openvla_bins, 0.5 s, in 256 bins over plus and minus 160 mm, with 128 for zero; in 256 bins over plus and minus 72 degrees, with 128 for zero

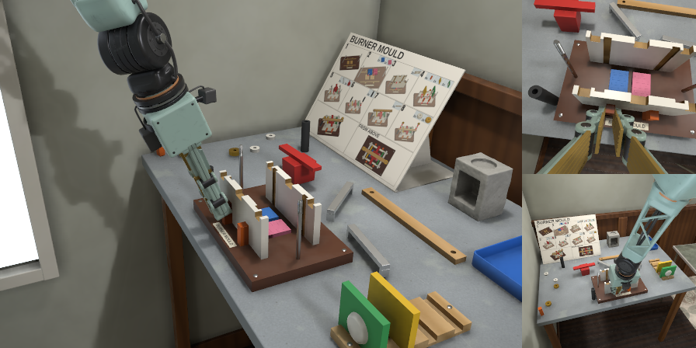R -84 57 1003, 33 76 56, 42 41 -81, 15. Base. Camera 571, 0 -89 -45

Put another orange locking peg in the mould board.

128 134 131 128 128 128 0 128 128 128
